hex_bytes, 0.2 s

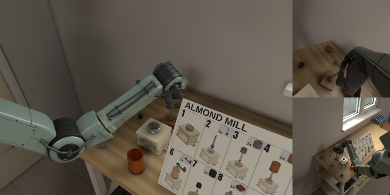R 66 618 739, 1 100 7, 35 -7 93, 0, tips 23 43 128, 26 65 130, 8 52 85, -13 48 75. Camera 727, -4 62 78, 100 6 0

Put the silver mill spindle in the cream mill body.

800800800800800800FFF8008008008007EF8038007FF7E08008007E9
